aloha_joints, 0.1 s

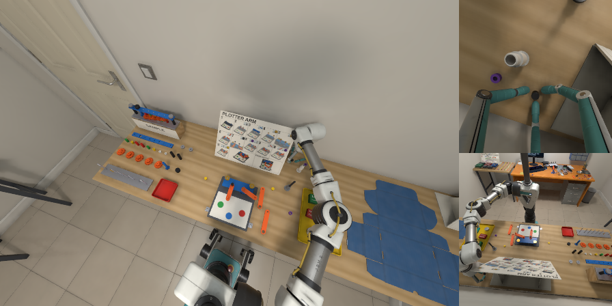R joints 107 13 -90 51 92 -92 -52, 817 -115 812, 0 0 -100, -1 100 0, 27, tips 0 -20 200, 17 10 200, -17 10 199. Torso joints 181. Base. Camera 240 27 1680, 43 24 -87, 47 -88 0
[1.863, 0.220, -1.579, 0.885, 1.606, -1.608, -0.914, 0.15, 0.000, -0.020, 0.200, 0.017, 0.010, 0.200, -0.017, 0.010, 0.199, 0.181, 0.000, 0.000, 0.000]

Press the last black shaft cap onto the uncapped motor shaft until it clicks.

[1.863, 0.219, -1.579, 0.883, 1.606, -1.607, -0.915, 0.12, 0.000, -0.014, 0.200, 0.013, 0.008, 0.200, -0.013, 0.007, 0.199, 0.181, 0.000, 0.000, 0.000]
